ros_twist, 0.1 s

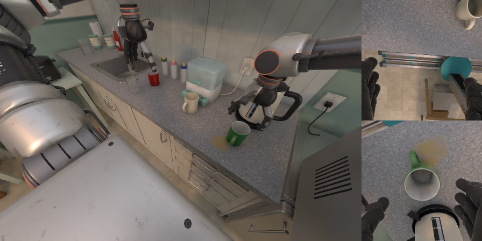R 530 56 158, 0 0 -100, 25 97 0, 102, tips 0 -61 146, 23 59 147, 0 59 147, -23 59 147. L 417 512 285, 0 0 -100, 0 -100 0, 126, tips 0 76 145, 23 -74 147, 0 -74 147, -23 -74 147. Base. Camera 112 50 496, 53 43 -74, 63 -78 0

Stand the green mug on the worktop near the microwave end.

right_twist: {linear: {x: 0.000, y: -0.010, z: -0.018}, angular: {x: -0.02, y: 0.04, z: -0.08}}
right_gripper: {position: 0.104}
right_thumb: {thumb_x: 0.000, thumb_y: 0.000, thumb_z: 0.000}
right_index: {index_x: 0.000, index_y: 0.000, index_z: 0.000}
right_middle: {middle_x: 0.000, middle_y: 0.000, middle_z: 0.000}
right_ring: {ring_x: 0.000, ring_y: 0.000, ring_z: 0.000}
left_twist: {linear: {x: 0.000, y: 0.000, z: 0.000}, angular: {x: 0.00, y: 0.00, z: 0.00}}
left_gripper: {position: 0.126}
left_thumb: {thumb_x: 0.000, thumb_y: 0.000, thumb_z: 0.000}
left_index: {index_x: 0.000, index_y: 0.000, index_z: 0.000}
left_middle: {middle_x: 0.000, middle_y: 0.000, middle_z: 0.000}
left_ring: {ring_x: 0.000, ring_y: 0.000, ring_z: 0.000}
cmd_vel: {linear: {x: 0.000, y: 0.000}, angular: {z: 0.00}}
